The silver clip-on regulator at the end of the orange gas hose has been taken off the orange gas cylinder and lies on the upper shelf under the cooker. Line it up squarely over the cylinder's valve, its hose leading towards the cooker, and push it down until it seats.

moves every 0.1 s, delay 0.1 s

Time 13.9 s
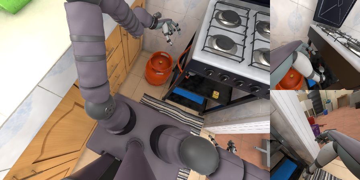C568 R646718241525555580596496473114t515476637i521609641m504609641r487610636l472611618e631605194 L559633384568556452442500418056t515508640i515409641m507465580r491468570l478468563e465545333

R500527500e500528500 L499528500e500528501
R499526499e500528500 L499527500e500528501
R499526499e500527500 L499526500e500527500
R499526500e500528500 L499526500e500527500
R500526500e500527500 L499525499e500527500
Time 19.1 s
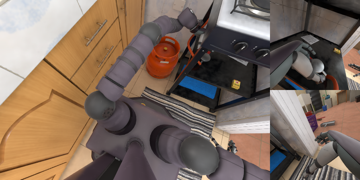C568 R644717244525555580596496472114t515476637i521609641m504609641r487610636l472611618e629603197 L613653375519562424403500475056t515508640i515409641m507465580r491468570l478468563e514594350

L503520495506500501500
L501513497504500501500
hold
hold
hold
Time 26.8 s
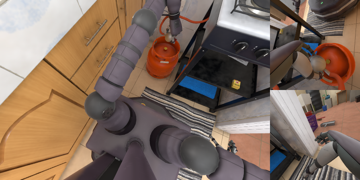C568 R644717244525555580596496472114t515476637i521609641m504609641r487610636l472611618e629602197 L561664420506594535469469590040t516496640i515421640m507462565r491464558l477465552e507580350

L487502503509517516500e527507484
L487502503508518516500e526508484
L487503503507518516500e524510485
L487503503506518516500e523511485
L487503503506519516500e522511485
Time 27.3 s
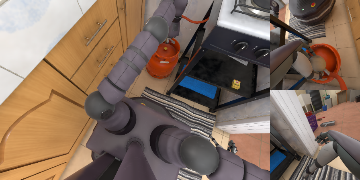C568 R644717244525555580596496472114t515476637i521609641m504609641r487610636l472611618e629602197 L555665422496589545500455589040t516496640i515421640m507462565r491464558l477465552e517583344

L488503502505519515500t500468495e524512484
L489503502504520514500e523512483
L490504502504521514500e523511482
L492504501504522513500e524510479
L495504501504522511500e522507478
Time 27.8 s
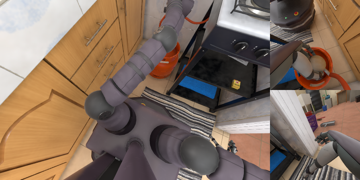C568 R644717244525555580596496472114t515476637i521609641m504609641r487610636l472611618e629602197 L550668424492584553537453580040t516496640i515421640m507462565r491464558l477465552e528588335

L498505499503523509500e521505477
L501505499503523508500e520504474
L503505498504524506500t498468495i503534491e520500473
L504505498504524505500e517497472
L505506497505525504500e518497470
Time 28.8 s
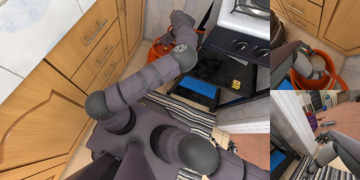C568 R644717244525555580596496472114t515476637i521609641m504609641r487610636l472611618e629602197 L555673423517577562584456532039t514495640i515420641m507462565r491464558l477465552e541588314

L506506497508523505500e510499475
L506505497508523506500
L506506497509523507500
L506506497509523508500e507501481
L506507498509522508500e508507481
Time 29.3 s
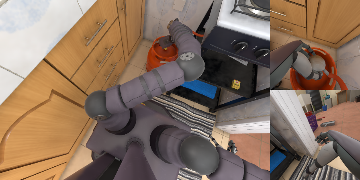C568 R644717244525555580596496472114t515476637i521609641m504609641r487610636l472611618e629603197 L558676422531572562592462499039t513495640i515420641m507462565r491464558l477465552e544588305

L506507498510521509500t502469496i503535490e507507483
L505507498510521509500e505504487
L505508498510521510500
L504510498510520510500
L504510498510520511500e504508492
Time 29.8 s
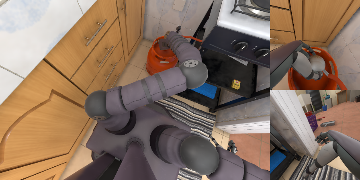C568 R644717244525555580596496472114t515476637i521609641m504609641r487610636l472611618e629602197 L561679422539569561592475470039t513495640i515420641m507462565r491464558l477465552e546589301

L503510498510519512500t504468495
L502509499509518513500
L502508499508516512500
L501506499506513510500t505468495
L500503499504508506500
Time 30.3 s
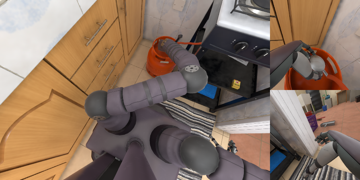C568 R644717244525555580596496472114t515476637i521609641m504609641r487610636l472611618e629602197 L562684421542569559583497444039t512495640i515420641m507462565r491464558l477465552e548594298

hold
hold
L500499500
Lt505468495
hold
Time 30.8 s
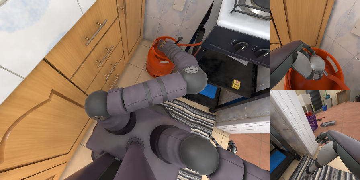C568 R644717244525555580596496472114t515476637i521609641m504609641r487610636l472611618e629602197 L562685421542569559581500442039t513495640i515420641m507462565r491464558l477465552e548595298

L500501501
L501506501500500498500
L502510502499500498500
L502511502499501498500
L501511502499501498500
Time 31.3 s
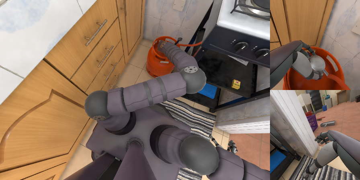C568 R644717244525555580596496472114t515476637i521609641m504609641r487610636l472611618e629602197 L563687422543569559581499442039t514495640i515420641m507462565r491464558l477465552e548596299

L501510501
L500509500499500498500
L499507499
L498505498500500499500
L498504497t505468495
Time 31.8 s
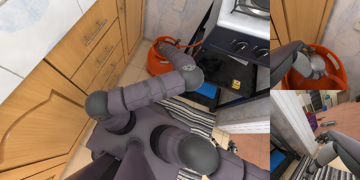C568 R644717244525555580596496472114t515476637i521609641m504609641r487610636l472611618e629602197 L563691422544569558581497441039t514495640i515420641m507462565r491464558l477465552e548598301

L498505497
L499506498
L499507499
L499508499
L499508499
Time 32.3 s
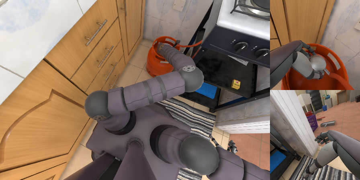C568 R644717244525555580596496472114t515476637i521609641m504609641r487610636l472611618e629602197 L563692422545568558581497441039t518495640i516421640m507462565r491464558l477465552e548599301

hold
Lt500468495i501534491
hold
hold
L500503499
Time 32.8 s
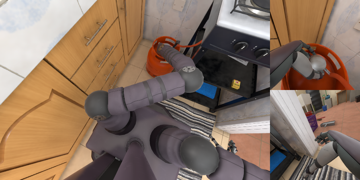C568 R644717244525555580596496472114t515476637i521609641m504609641r487610636l472611618e629603197 L563692422545567559581498441039t518496640i517421640m507462565r491464558l477465552e548600301

L499499499
L499496499
L499493499
L499493499
hold
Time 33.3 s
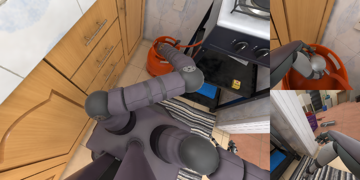C568 R644717244525555580596496472114t515476637i521609641m504609641r487610636l472611618e629602197 L563692422544568558581498441040t516495640i516420641m507462565r491464558l477465552e548599300

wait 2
L499498500
hold
L499498499
L499498499500500500500
L499498500
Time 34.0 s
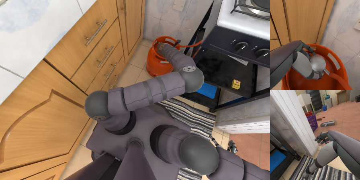C568 R644716244525555580596496472114t515476637i521609641m504609641r487610636l472611618e629602197 L563692422544568558581498442040t515495640i515420641m507462565r491464558l477465552e548599300

hold
L499498500
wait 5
L500499500500500500500t501474497i502528493
Lt500490500i500511499
Lt500501500i500499500
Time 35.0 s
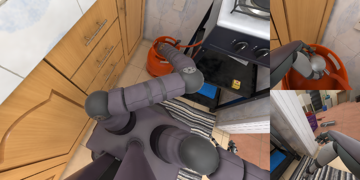C568 R644717244525555580596496472114t515476637i521609641m504609641r487610636l472611618e629602197 L563692422543569559581499442040t515496640i515420641m507462565r491464558l477465552e549600300

Lt500503500i500497500
Lt501504500i501495500
Lt500515500i500485500m500502506r500502505l501502504
Lt500513500i500488500m500503509r500504508l501503506
Lt500508499m500502510r500504508l501503508
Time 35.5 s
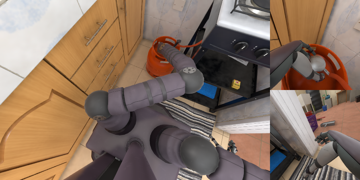C568 R644717244525555580596496472114t515476637i521609641m504609641r487610636l472611618e629602197 L563692422543569558581498442057t515508640i515409641m507464569r491465561l477466554e549600300

Lm500500507r500501506l500501506
Lt500499500m500500505r500500504l500500504
Li500501500m500500503r500500503l500500502
Lm500500502
L499497499
L499486499499500499500m500500501l500500501
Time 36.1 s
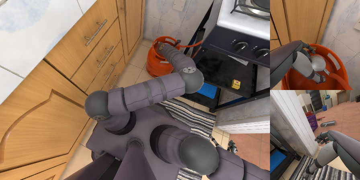C568 R644717244525555580596496472114t515476637i521609641m504609641r487610636l472611618e629602197 L563692422543569558581498442061t515511640i515406641m507465579r491468570l478468562e549600300

L498471498
L495455495
L489444489
L480442480
L470447471
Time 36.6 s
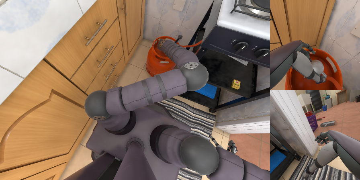C568 R644717244525555580596496472114t515476637i521609641m504609641r487610636l472611618e629602197 L561680420544569558581497442061t515511640i515406641m507465580r491468570l478468563e546588298

L465454465e475436478
L464459463e472440478
L466464466500500500500e471447480
L470469471
L479479480
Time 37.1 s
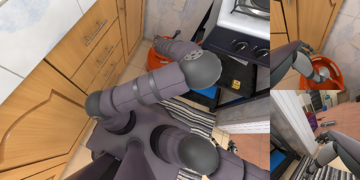C568 R644717244525555580596496472114t515476637i521609641m504609641r487610636l472611618e629603197 L549661408544569558581497442061t515511640i515406641m507465580r491468570l478468563e537563290

hold
hold
hold
hold
hold
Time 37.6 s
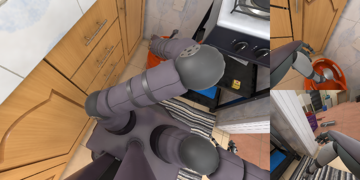C568 R644717244525555580596496472114t515476637i521609641m504609641r487610636l472611618e629602197 L544656403544569558581497441061t515511640i515406641m507465580r491468570l478468563e532556287

hold
hold
hold
hold
hold
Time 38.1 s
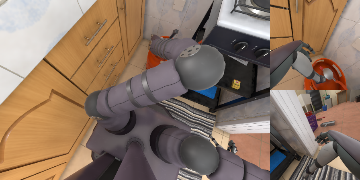C568 R644717244525555580596496472114t515476637i521609641m504609641r487610636l472611618e629602197 L544656403544569558581497442061t515511640i515406641m507465580r491468570l478468563e532556287

hold
hold
hold
hold
hold
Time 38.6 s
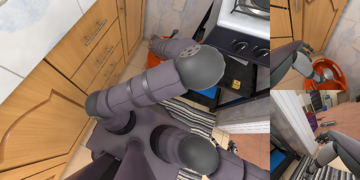C568 R644717244525555580596496472114t515476637i521609641m504609641r487610636l472611618e629602197 L544656403544569558581497442061t515511640i515406641m507465580r491468570l478468563e532556287

done
